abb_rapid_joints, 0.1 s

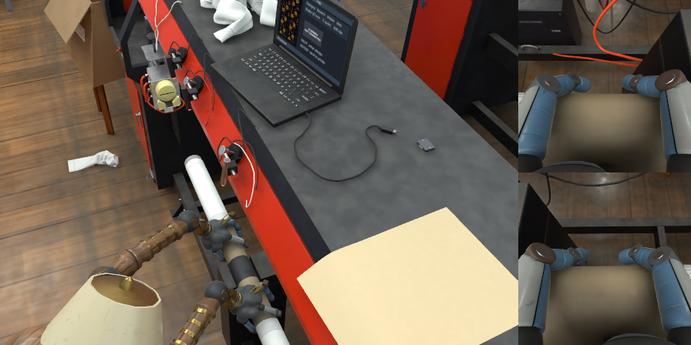R joints -75 50 81 83 102 63 3, 755 -34 549, 46 -45 -77, -88 -11 -46, 72, tips 0 -48 179, 43 0 180, 0 43 179, -44 1 180. L joints 27 63 -76 42 -92 47 -88, 989 199 548, 46 -45 -77, -11 -88 45, 73, tips 0 50 179, 43 0 179, 0 -43 179, -43 -1 179. Torso joints 80. Camera -247 -424 2295, 66 28 -70, 40 -92 1
T_ROB_R: MoveAbsJ [-75.3,50.3,80.8,83.1,102.3,63.2,3.3], vmax, fine, tool0;
T_ROB_R: g_MoveTo 71.7;
T_ROB_R: Set_thumb [0.0,-48.2,179.4];
T_ROB_R: Set_index [43.2,-0.3,179.7];
T_ROB_R: Set_middle [-0.2,43.1,179.4];
T_ROB_R: Set_ring [-43.9,0.6,179.5];
T_ROB_L: MoveAbsJ [27.1,63.2,-75.6,42.2,-92.0,46.5,-88.2], vmax, fine, tool0;
T_ROB_L: g_MoveTo 73.0;
T_ROB_L: Set_thumb [0.0,49.9,179.0];
T_ROB_L: Set_index [42.7,0.4,178.8];
T_ROB_L: Set_middle [-0.4,-42.8,178.8];
T_ROB_L: Set_ring [-42.9,-0.6,178.8];
Set_torso [80.0];

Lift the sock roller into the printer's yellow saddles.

T_ROB_R: MoveAbsJ [-75.5,50.2,80.8,83.2,102.3,63.2,3.4], vmax, fine, tool0;
T_ROB_R: g_MoveTo 43.7;
T_ROB_R: Set_thumb [0.0,-36.6,173.8];
T_ROB_R: Set_index [22.1,0.6,169.6];
T_ROB_R: Set_middle [-0.2,20.0,169.3];
T_ROB_R: Set_ring [-19.2,-0.4,168.4];
T_ROB_L: MoveAbsJ [27.3,63.2,-75.6,42.4,-92.0,46.5,-88.1], vmax, fine, tool0;
T_ROB_L: g_MoveTo 34.9;
T_ROB_L: Set_thumb [0.0,33.3,172.4];
T_ROB_L: Set_index [16.1,-0.5,166.6];
T_ROB_L: Set_middle [0.6,-16.1,166.6];
T_ROB_L: Set_ring [-16.3,0.4,166.6];
